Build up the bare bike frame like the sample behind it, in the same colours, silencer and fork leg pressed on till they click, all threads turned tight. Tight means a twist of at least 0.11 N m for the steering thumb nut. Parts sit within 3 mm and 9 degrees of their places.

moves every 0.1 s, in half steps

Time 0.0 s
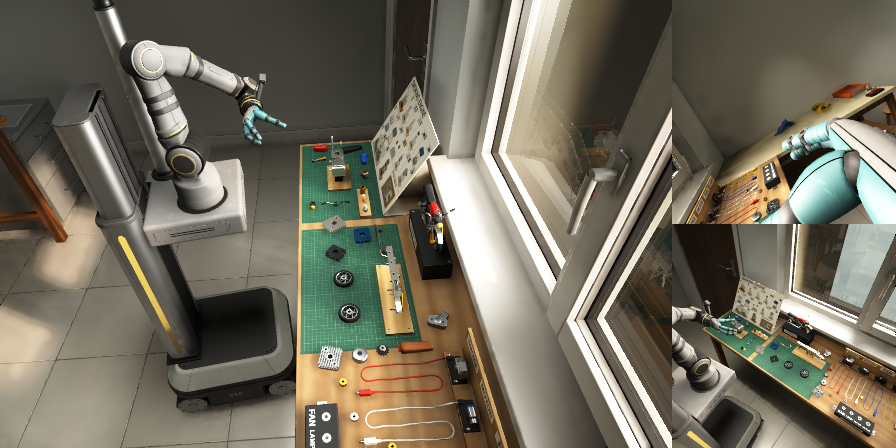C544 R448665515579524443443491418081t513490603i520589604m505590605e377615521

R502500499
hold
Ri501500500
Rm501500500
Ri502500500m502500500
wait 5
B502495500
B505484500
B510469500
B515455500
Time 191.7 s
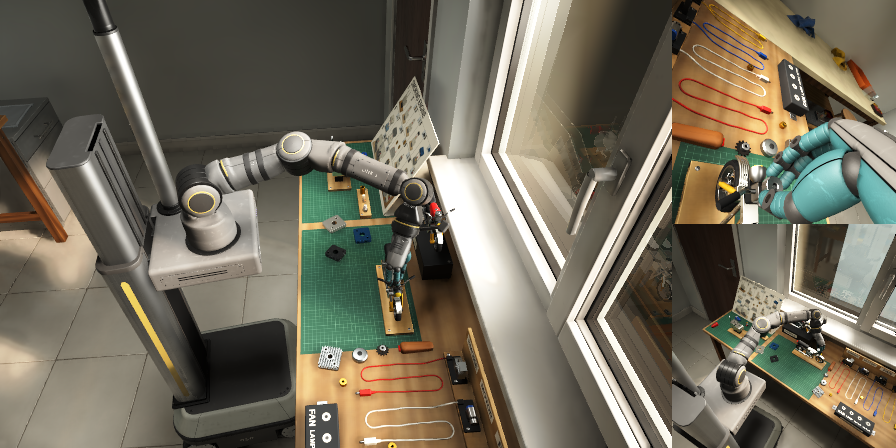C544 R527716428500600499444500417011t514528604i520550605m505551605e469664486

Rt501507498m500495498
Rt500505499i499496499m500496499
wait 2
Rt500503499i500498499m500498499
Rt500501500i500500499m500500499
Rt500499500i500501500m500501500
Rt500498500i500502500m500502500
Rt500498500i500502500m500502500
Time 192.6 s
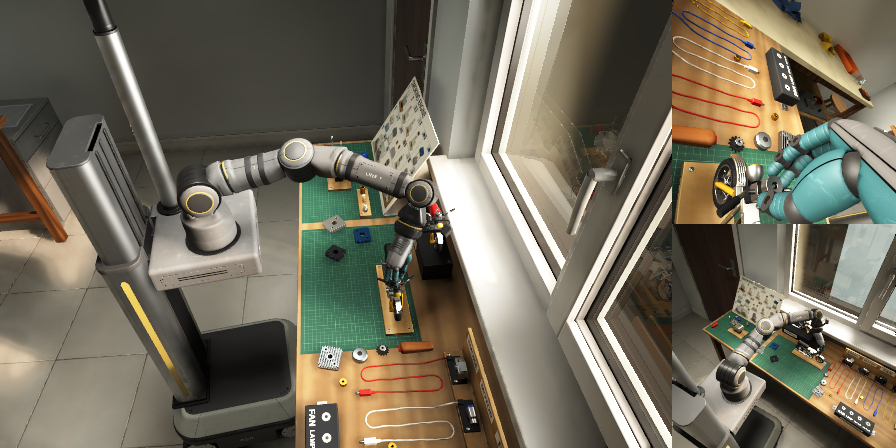C544 R527716428500600500438500422015t514525605i520552605m505553606e469666482

Rt500497500i500503500m500503500
Rt500496500i500505500m500505500
hold
Rt499497500
hold
R500500500500488500500
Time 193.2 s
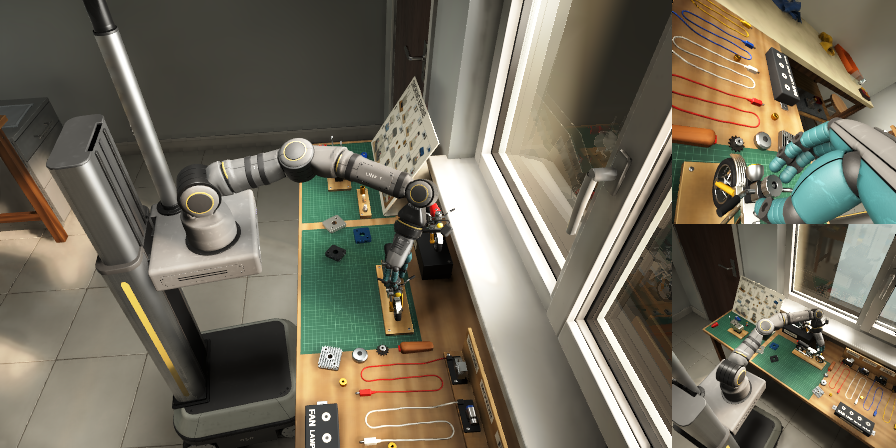C544 R527716428499600500438500422025t513521605i520558605m505558606e469666482

R500500500500468500500
R502498499500436500500e473468573
R499498498500402500500
R499498498500378500500
R497498499500368500500
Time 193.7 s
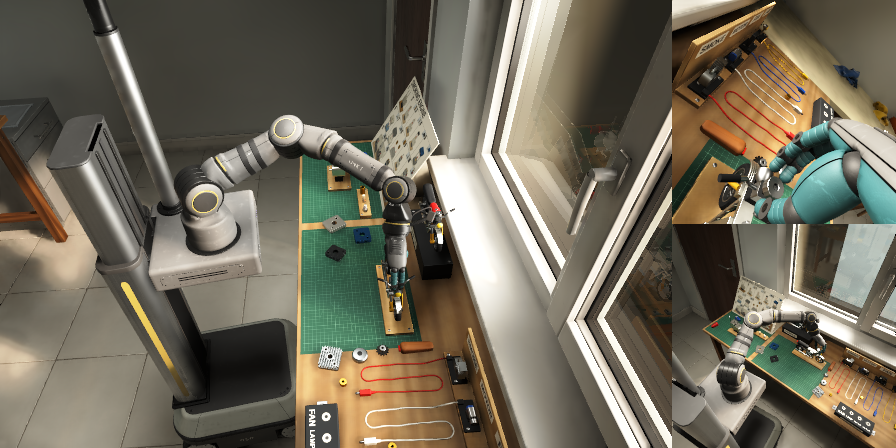C544 R527716428500600501493501400025t513520605i520558605m505558606e463657496

R497496499500364500500
R497496499500364500500
R497494499500368500500
R499494498499378498500
R502492499499386498500e441422340
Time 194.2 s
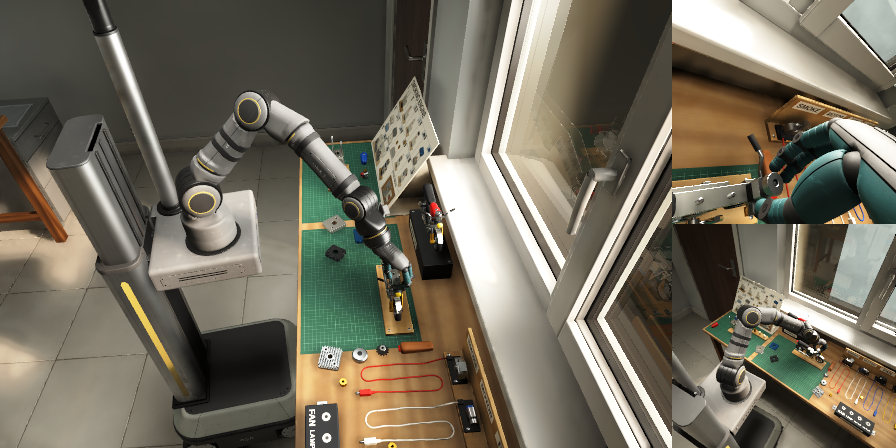C544 R526716428498600501578502437025t513520605i520558605m505558606e450631483

R504490498500392496500e448454348
R505490498501394497500
R505492498501390497500
R505492498501380497500
R504496498504370498500
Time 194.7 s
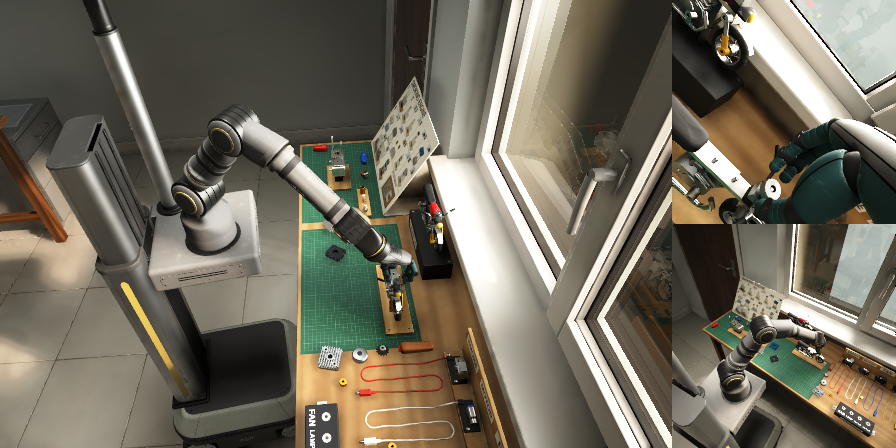C544 R527715428499600498599502515025t513520605i520558605m505558606e442627455

R503498497504364498500
R501502497504362500500
R500504496504362500500
R498508496503374501500
R498508496503396501500
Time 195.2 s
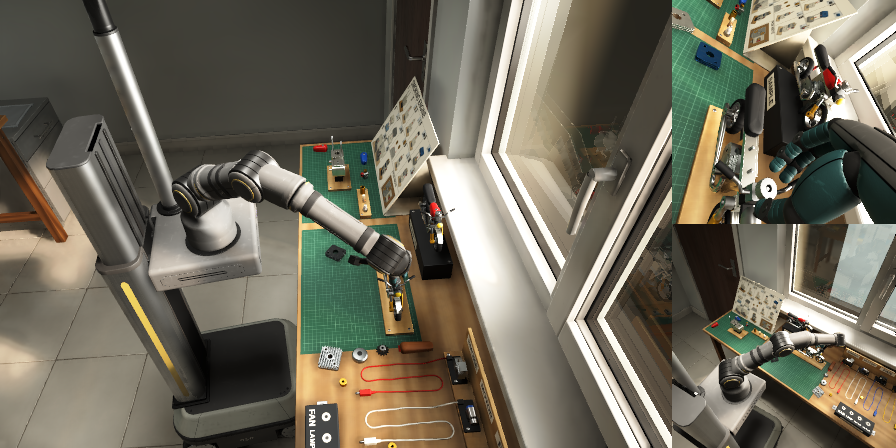C544 R527715428500600500542500591025t513520605i520558605m505558606e452645440

R497508499501428502500
R498504501500460500500
R498502501500484500500
hold
R500498500
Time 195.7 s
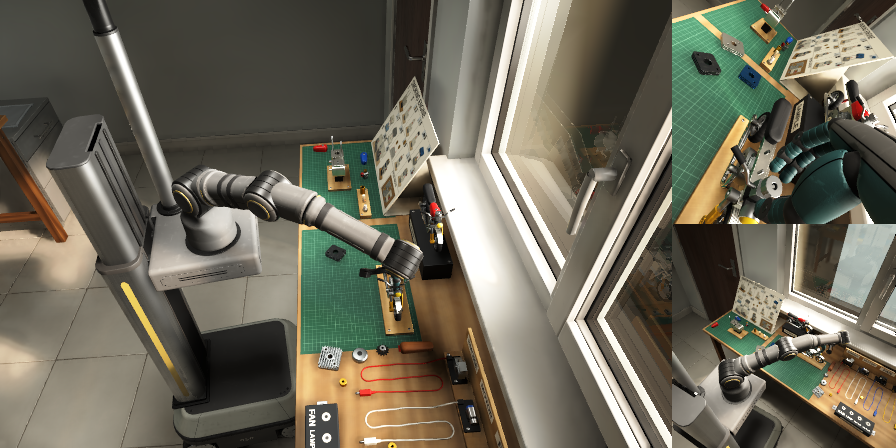C544 R527716428500600500518500598025t513520605i520558605m505558606e457657438

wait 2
Rt500507500i500496500m500494500
hold
Ri500496501m500494500
Rt500504499i500495500m500496499
Ri499500500m500499499
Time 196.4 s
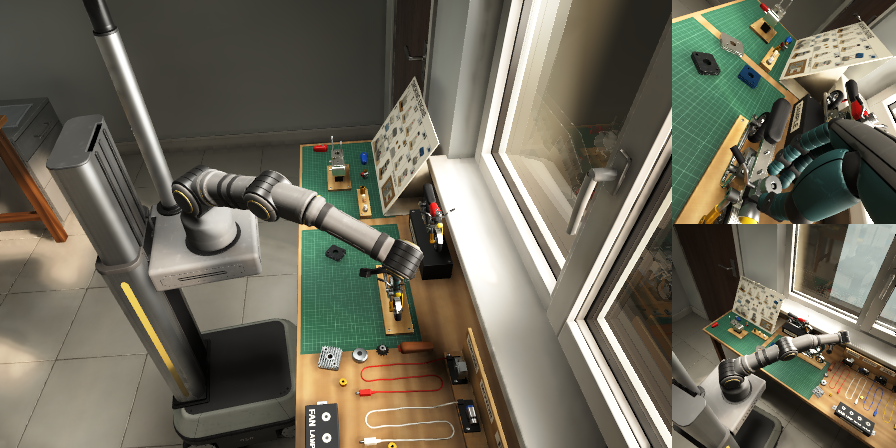C544 R527716428500600500518500598014t513526605i520553606m505552606e457657438

Rt501507498i499498499m500497499
Rt501512496i499497498m500495498
Rt501515495i499494498m499494497
R501500502500506500500
R501498502500520500500m499494498
R501498502500540500500m500495498
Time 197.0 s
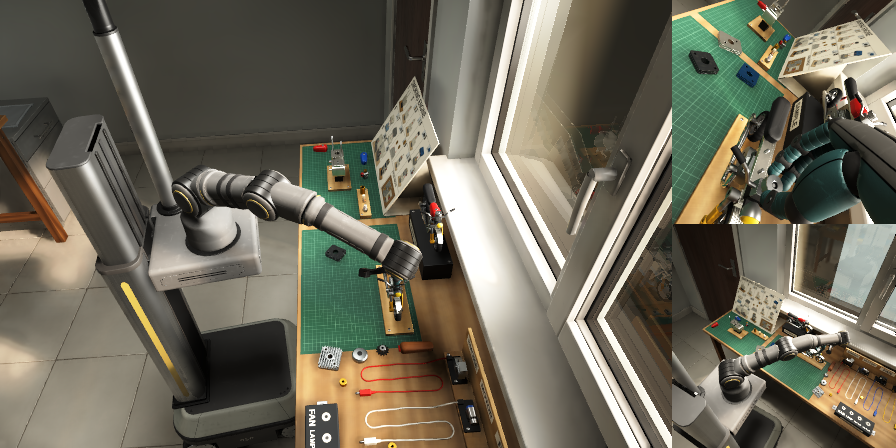C544 R527716427500600500520500598010t513528604i519552605m505549604e457656438

R501498502500562500500
R501498502500578500500
R499498503500584500500
R499498503500588500500
R501498502500588500500e464432542
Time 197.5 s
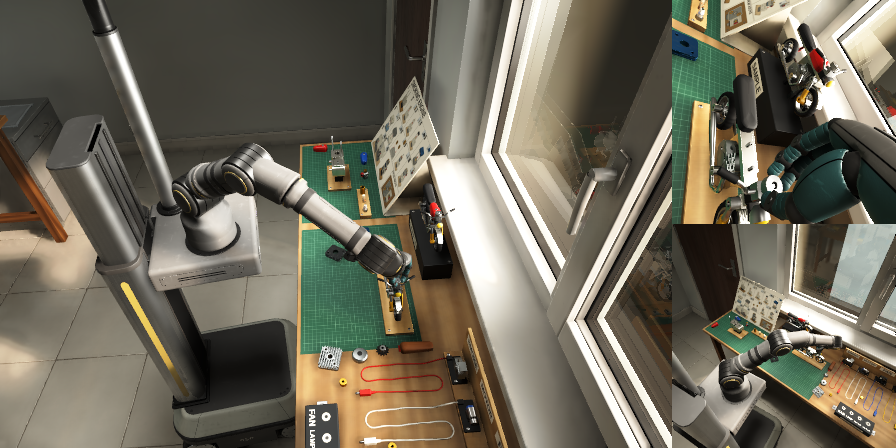C544 R527716428499600500569500573010t512528604i519552605m505549604e448639441

R501498502500588500500
R501498502499586498500
R501498502499586498500
R501498502498588501500
R501498502498588501500
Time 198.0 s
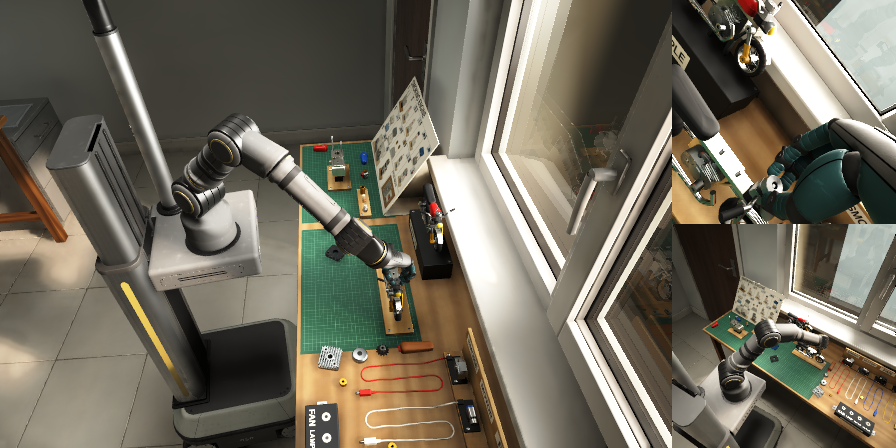C544 R526716428500600500599500517010t511528604i519552605m505549604e442628451

R501500502498588501500t504514495
R501500502500588500500
R501502502500588500500
R503500501500588500500
R503500501498586501500t503512496i499493498
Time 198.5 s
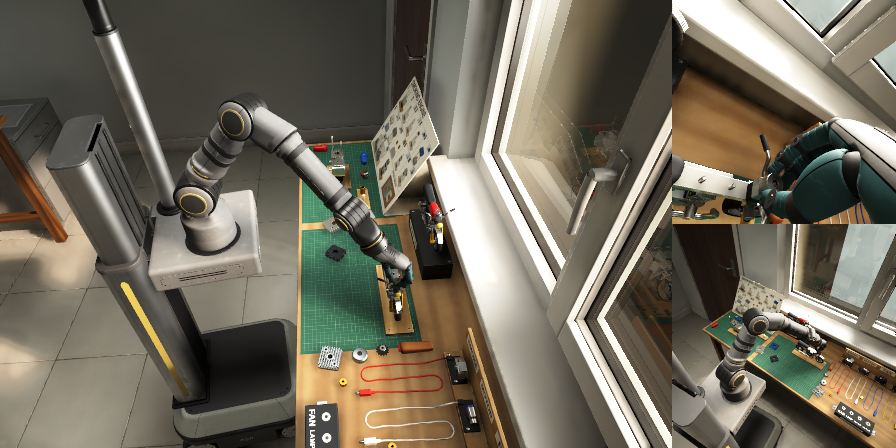C544 R526716428499600501588501453010t513529604i520553605m505550604e446627471

R503498501498586501500
R504498500496588502500
R505496502496588500500
R505496502496588500500
R505498502496588500500e540606561
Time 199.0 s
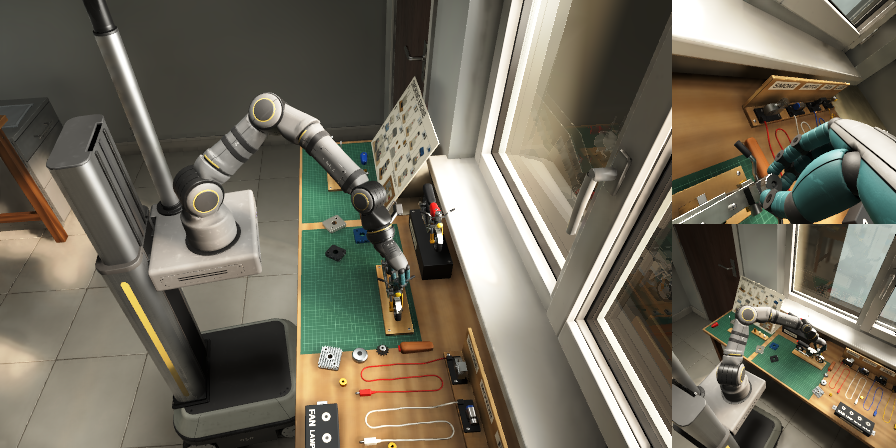C544 R526716428500600501542501409010t513528604i520552605m505549604e455643497

R503498501498588501500
R503498501498588501500
R503498501498588501500
R503498501499588503500
R502498499499586503500
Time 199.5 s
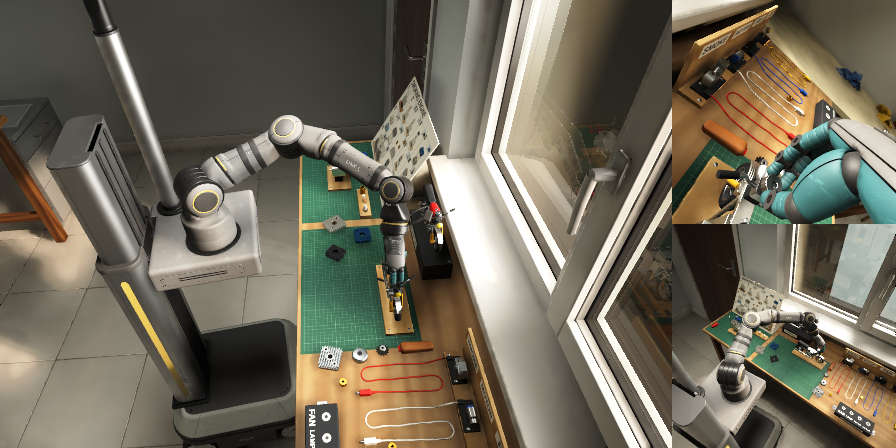C544 R526716428501600500479501402010t512528604i520552605m505549604e464660497

R502498499499580503500
R502498499499568503500
R502500499500548500500
R500498500500526500500
R500498500
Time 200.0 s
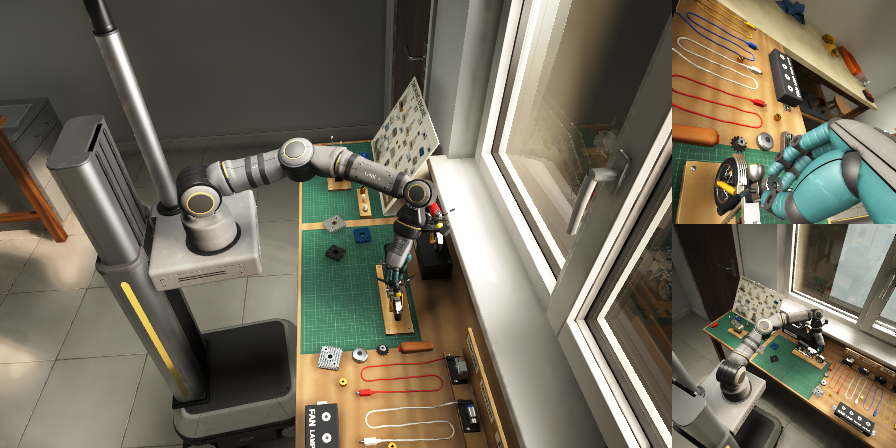C544 R527716428501600500438500421010t512528604i520552605m505550604e469667484

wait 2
Rt502511497i499495498m500496498
Rt501504499i500498499m500498499
Rt500499500i500501500m500501500
Rt500499500i500501500
Rt500498500i500502500m500502500
Rt500498500i500503500m500503500
Rt501495500i500505500m500506500
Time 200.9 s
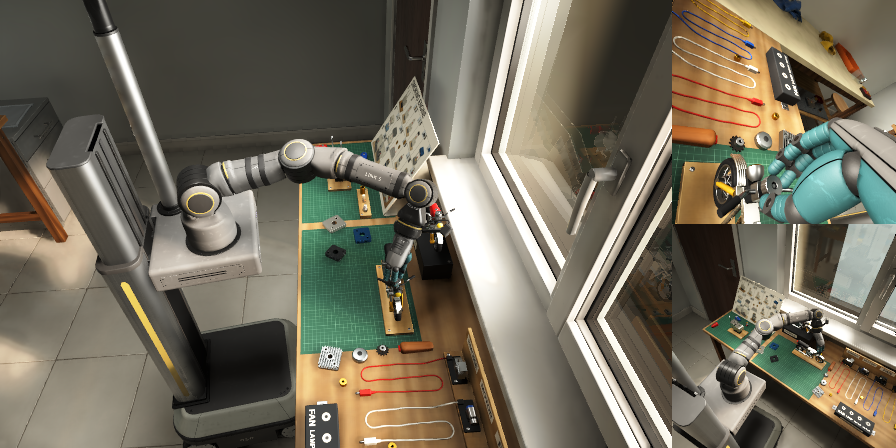C544 R527716428500600500437500422016t511525604i520555605m505553605e469667483

Ri500504500m500506500
Rt501496500i500502500
hold
R500500500500498500500
R500500500500480500500
R500500500500456500500
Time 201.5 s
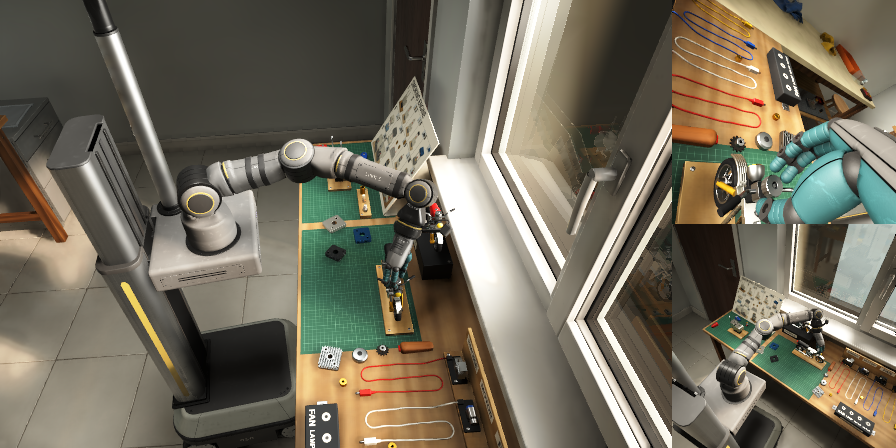C544 R527716428500600500440500420024t512521604i520558605m505558605e469666484

R499498498500420500500e470464585
R499498498500392500500
R499498498500374500500
R497498499500366500500
R497496499498364501500
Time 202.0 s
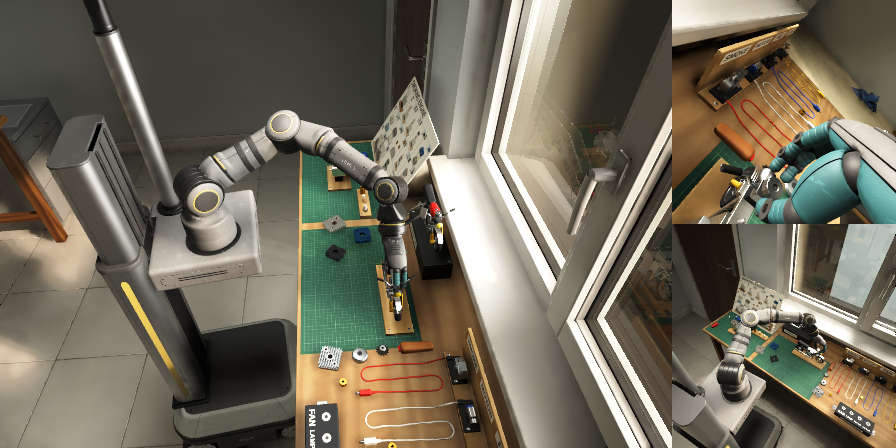C544 R527716428500600501511502401025t512521604i520558605m505558605e460653499

R497494499499364498500
R497494499499372498500
R499494498499380498500
R502492499499388498500e442428338
R505488498498392496500
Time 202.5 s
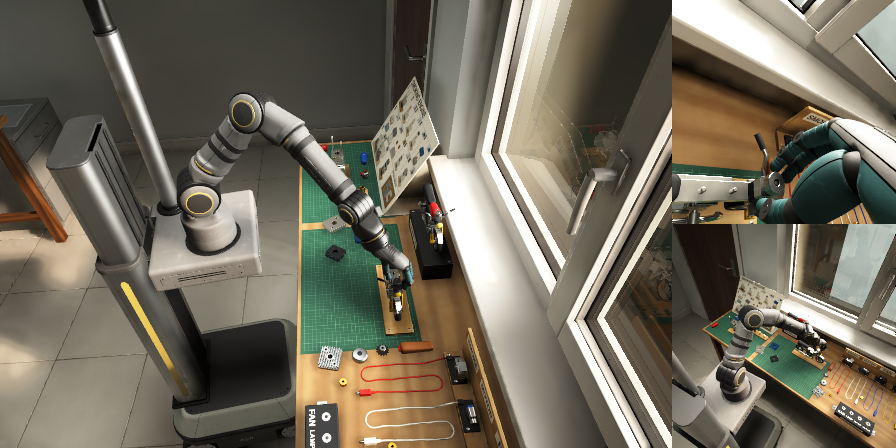C544 R526716428498600501582502442025t512521604i520558605m505558605e447628475

R505488498498394496500
R505490496501386497500
R505494496504376498500
R505496496504368498500
R503498497504364498500
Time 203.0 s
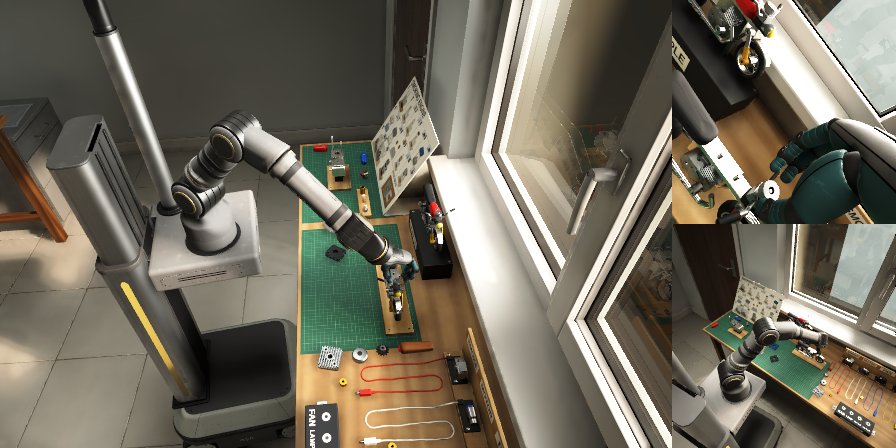C544 R527714428499600499597501523025t512521604i520558605m505558605e444630451

R501502497504364498500
R498508496503364501500
R497510497503382501500
R497510497501406502500
R498506501500442500500
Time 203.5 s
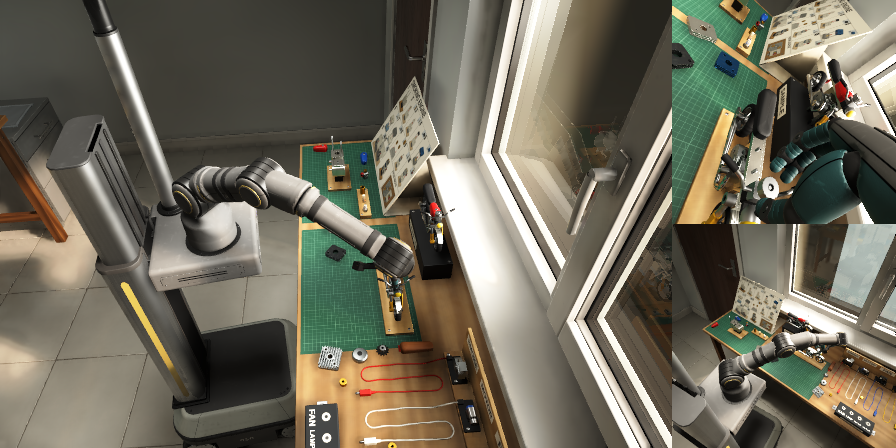C544 R527715428500600500531500595025t512521604i520558605m505558605e455652440

R498502501500470500500
hold
R500500500
hold
hold
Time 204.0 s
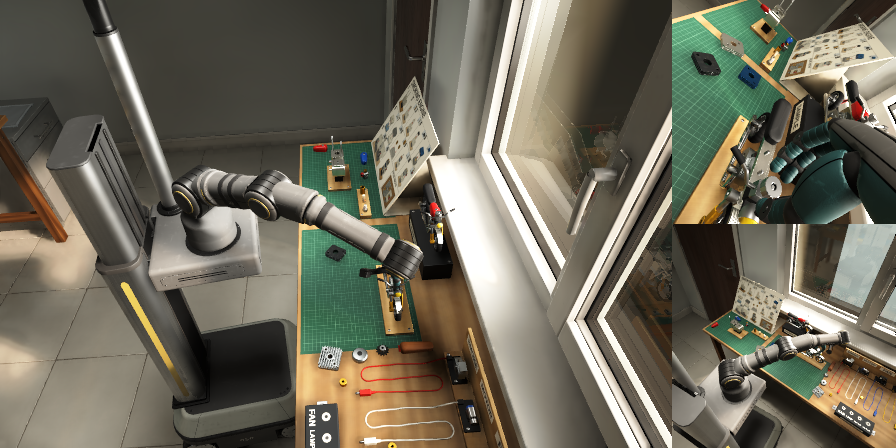C544 R527716428500600500518500598025t512521604i520558605m505558605e458657439

Rt500501500
Rt500504500i500497500m500496500
hold
Rt500504500i500496500
Rt500503500i500496500m500496500
Rt500503500m500496500
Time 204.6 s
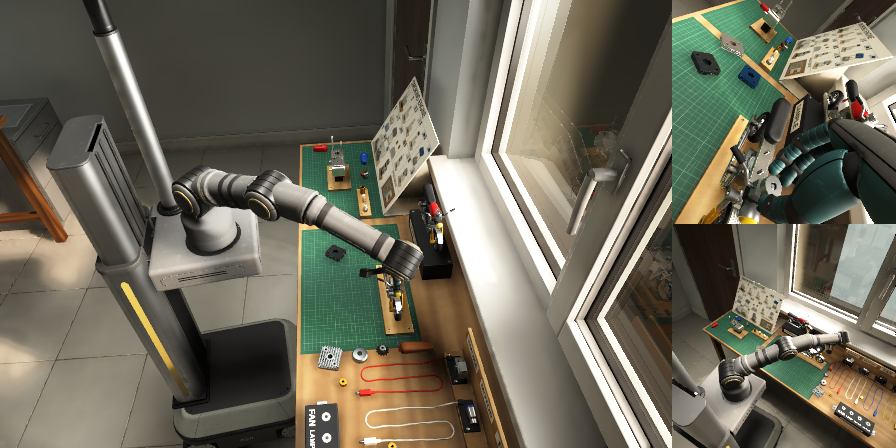C544 R527716428500600500518500598017t513525604i520554605m505554605e458657439

Rt500498500i500496500
Rt500502499i500501500m500501500
Rt501507498i500499499m500500499
Rt501511497i499498499m500498499
R501500502500502500500t501508498m500498499
R499498503500512500500t501508498
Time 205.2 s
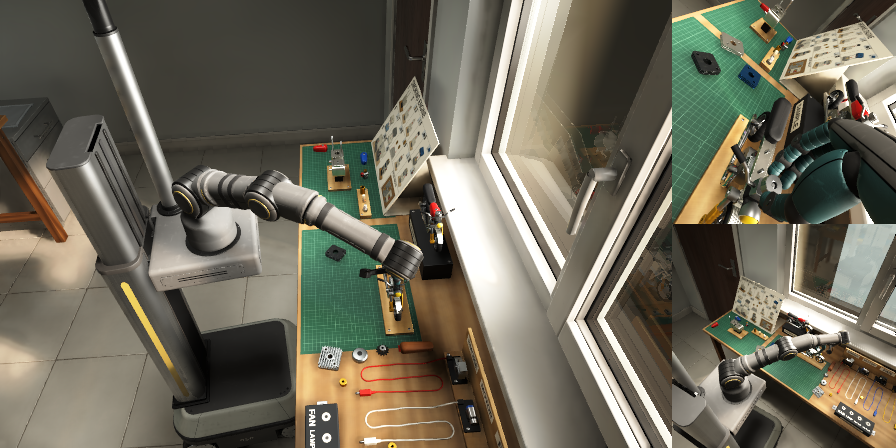C544 R527716427500600500518500598012t512527604i520552605m505551604e458657439

R499498503500526500500t501509498i500496499m500498499
R499498503500548500500t501511497m500497499e473434512
R501498502500568500500t502512497i500496499
R501498502500582500500t503513496i499496499
R501498502500588500500t503514496i499495499m500496499
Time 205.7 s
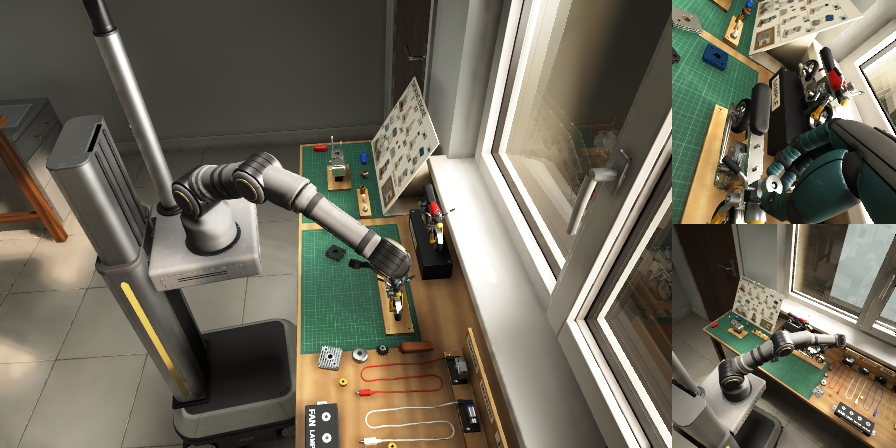C544 R527716427500600500551500586011t512528604i520551605m505550604e452645441

R501500502500590500500
R501500502500590500500m500496499
R501500502500588500500i499494498
R501500502500588500500
R501500502500588500500
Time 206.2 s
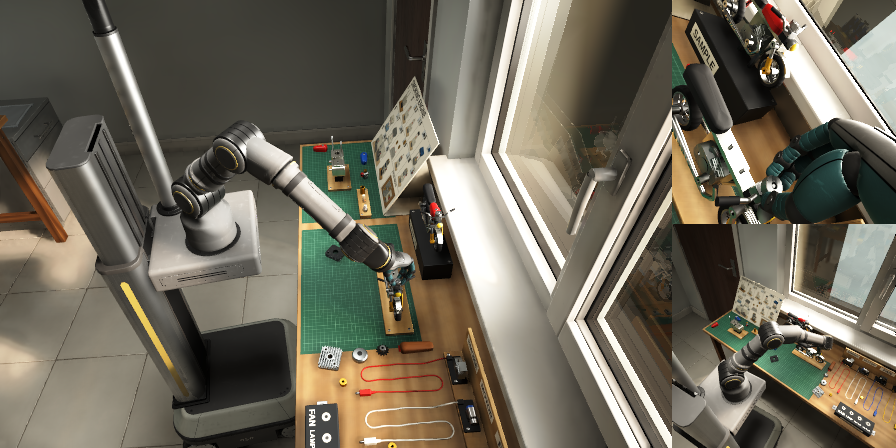C544 R526716428500600500593500537010t511528604i520550605m505550604e444631449

R501500502500588500500
R501500502500588500500
R501500502500590500500t505514495m500496498
R501502502500590500500
R501502502500590500500
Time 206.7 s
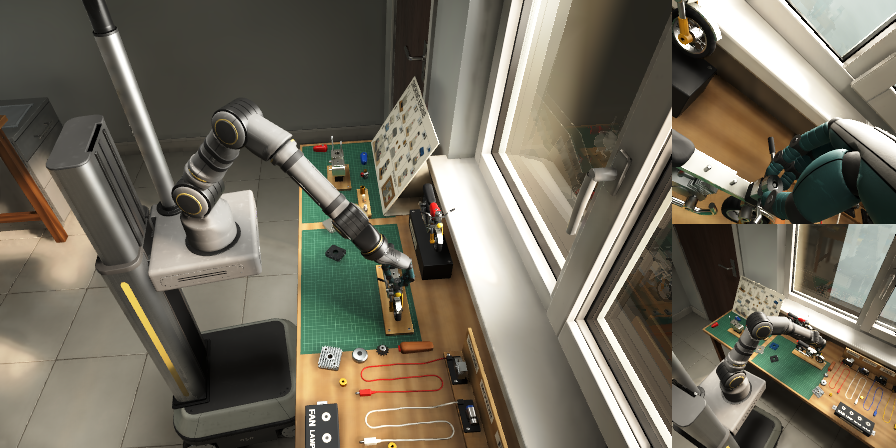C544 R526716428499600501596501473009t512529604i520551605m505550604e444626463

R501502502498588501500
R503500501498588501500e550558653
R503498501497588499500
R504498500497588499500
R504498500496588500500
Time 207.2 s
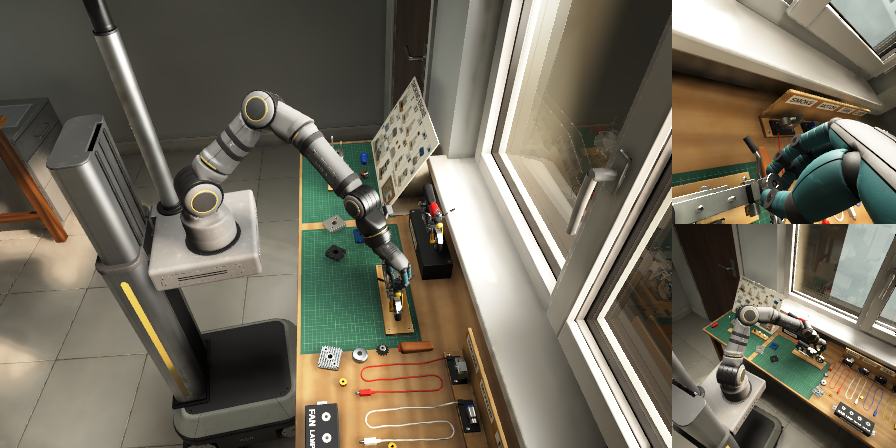C544 R526716428500600502561501421009t513529604i521551605m505550604e453637492

R504498500496588500500
R503498501497590499500
R503498501497590499500
R502498499500590500500
R502498499498588501500
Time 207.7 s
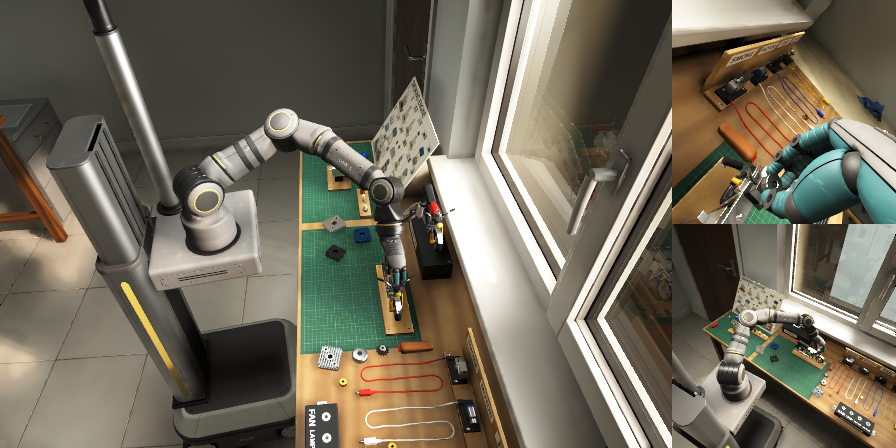C544 R526716428500600500500500400010t513529604i521551605m505550604e461657501

R502500499500588500500
R502500499498588501500
R501500497500576500500
R501500497500562500500t504512496i498492497m500495498
R499498498500540500500
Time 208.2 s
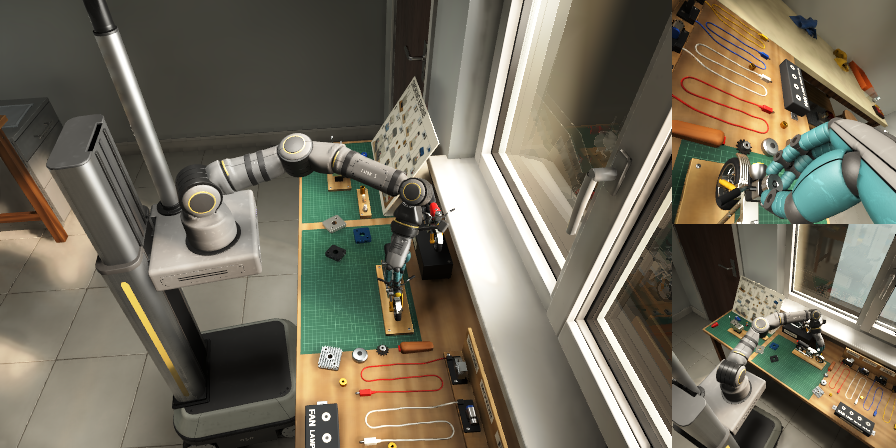C544 R527716428500600500445500417010t513529604i521551605m505550604e469666487

hold
hold
Rt504511497i498494498m500496498
Rt503508498i498495499m500498499
hold
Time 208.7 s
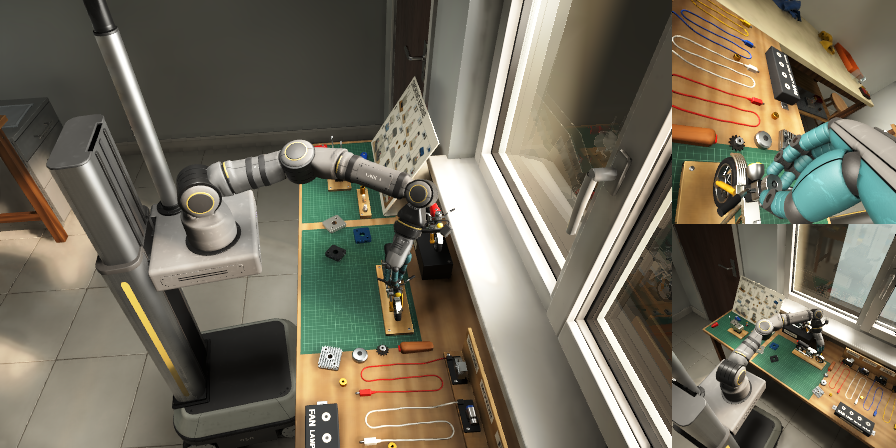C544 R526716428500600500437500422010t513528604i520551605m505550604e470668483

hold
Ri499494498
R498500496
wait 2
Ri499496498
Rt501504499i500498500m500499500
Rt500499500i500501500m500501500
Ri500501500
Rt500498500i500502500m500502500
Rt500498500i500503500m500503500
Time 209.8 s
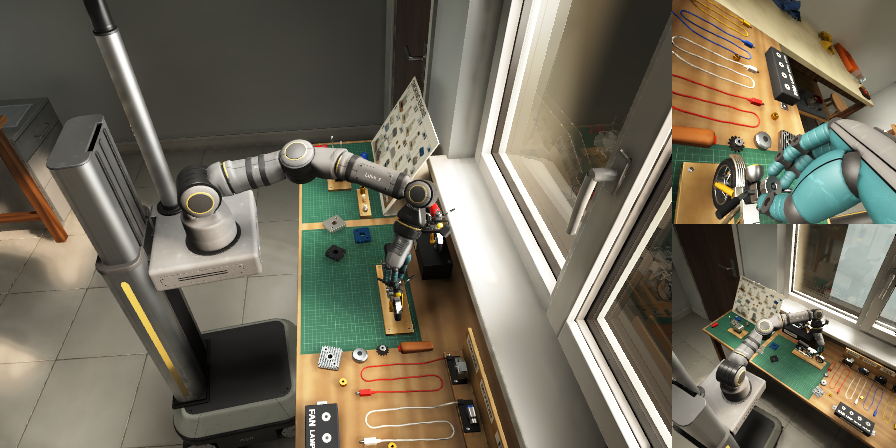C544 R526716428500600500437500422015t513525605i520553605m505551604e470667483

Rt501496500i500505500m500506500
Rt500495500
Rt500497500i500503500m500504501
Rm500502501
Ri500501500m500502501
R500498500500482500500
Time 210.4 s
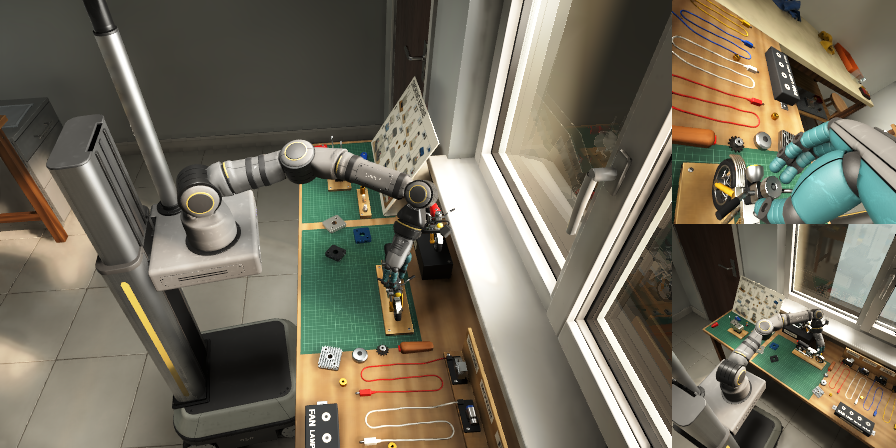C544 R526716428500600500437500422025t513521605i520558605m505558605e470667483

R500498500500458500500e487488554
R500498500500424500500
R500498500500394500500
R500498500500374500500
R497498499500366500500
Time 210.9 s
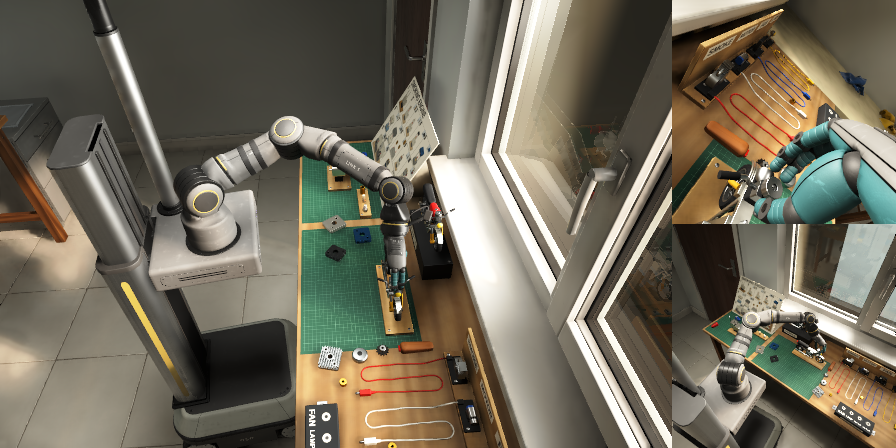C544 R527716428500600501499501400025t513520605i520558605m505558605e463660498

R497496499500364500500
R497494497500364500500
R499494498497372499500
R499494498499382498500
R502492499499390498500
